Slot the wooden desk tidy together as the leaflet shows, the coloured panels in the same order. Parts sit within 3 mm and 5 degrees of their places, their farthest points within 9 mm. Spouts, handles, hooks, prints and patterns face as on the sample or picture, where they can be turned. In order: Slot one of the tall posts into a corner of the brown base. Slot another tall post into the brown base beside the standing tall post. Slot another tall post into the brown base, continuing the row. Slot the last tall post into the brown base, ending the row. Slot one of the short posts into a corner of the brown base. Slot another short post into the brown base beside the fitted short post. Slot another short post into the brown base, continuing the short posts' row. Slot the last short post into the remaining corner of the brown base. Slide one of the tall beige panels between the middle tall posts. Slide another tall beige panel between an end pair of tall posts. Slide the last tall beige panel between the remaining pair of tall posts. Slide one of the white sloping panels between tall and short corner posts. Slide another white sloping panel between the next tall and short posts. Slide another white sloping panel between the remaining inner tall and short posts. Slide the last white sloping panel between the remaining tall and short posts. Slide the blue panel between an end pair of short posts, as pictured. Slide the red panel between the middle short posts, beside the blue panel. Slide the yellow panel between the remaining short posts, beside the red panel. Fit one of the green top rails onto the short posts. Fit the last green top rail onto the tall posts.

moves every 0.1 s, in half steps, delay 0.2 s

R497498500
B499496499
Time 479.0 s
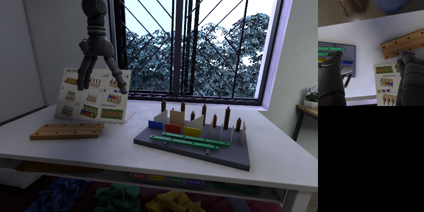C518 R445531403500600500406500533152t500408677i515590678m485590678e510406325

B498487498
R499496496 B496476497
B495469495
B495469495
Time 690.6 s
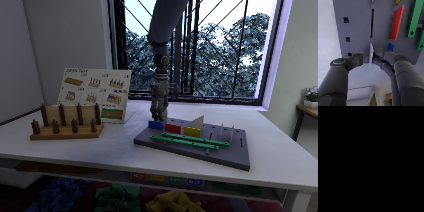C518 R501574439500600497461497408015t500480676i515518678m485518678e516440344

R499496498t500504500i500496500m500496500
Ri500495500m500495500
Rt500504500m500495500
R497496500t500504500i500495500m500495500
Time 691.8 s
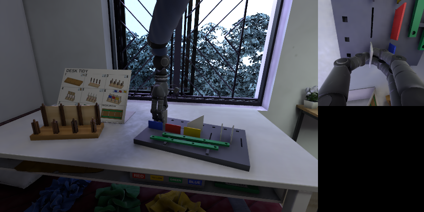C518 R500575439500600497461497408001t500487677i515510678m485510678e516440344

R497474500
R496458498
R490448495500498500500
R472438490500488500500
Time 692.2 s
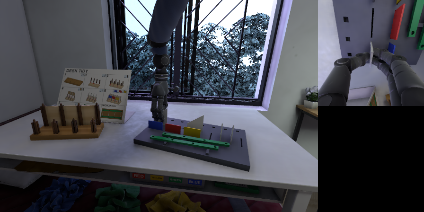C518 R500572440500600497461498408000t500487677i515510678m485510679e517438343

R450434485500478500500
R426442479498470501500
R414452474498466501500e491464502
R407466472498462501500
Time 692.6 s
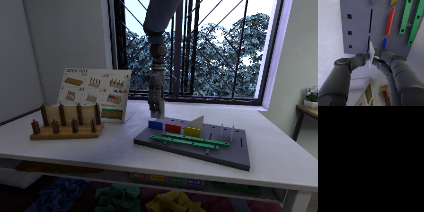C518 R493560437500600498471498404000t500487677i515510678m485510679e517430341

R408472474500462500500
R408476474500462500500
R410476475498462501500
R408476479498462501500
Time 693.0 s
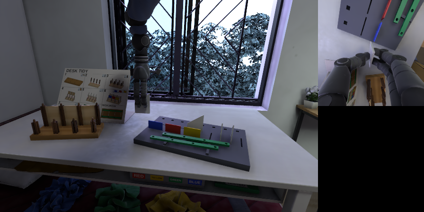C518 R473553431501600498501498400000t500487677i515510678m485510679e515424342

R410476482498462501500e474478528
R410478482498462501500e469478532
R410478485498462501500e469480532
R412478487500462500500
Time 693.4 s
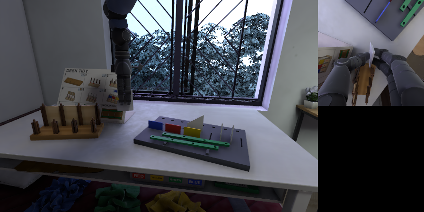C518 R456549427502600498526497403000t500487677i515510678m485510679e510419347

R413476488500462500500
R411476490500462500500
R411476492498462501500
R413478494498462501500e456480538
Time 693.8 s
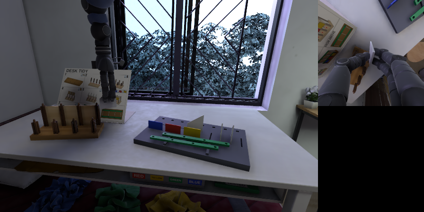C518 R438545424503600498552497414000t500487677i515510678m485510679e502414354

R413480494500462500500
R413478494500462500500
R414476495498462501500
R412476497498462501500
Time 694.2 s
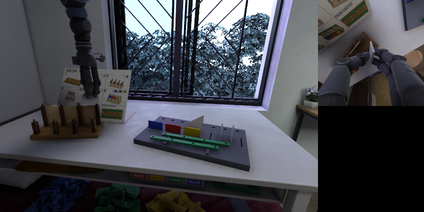C518 R420541423503600499573497432000t500487677i515510678m485510679e492409362

R414478495500462500500e448480535
R414478495501462502500e448480532
R413476494501462502500e445480532
R414478495500464500500
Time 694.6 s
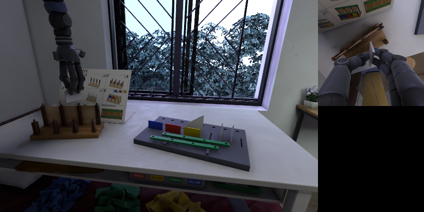C518 R400536422504600499591496458000t500487677i515510678m485510679e481404370

R412482497500464500500
R412486497500462500500
R414492495500462500500
R421504495500466500500
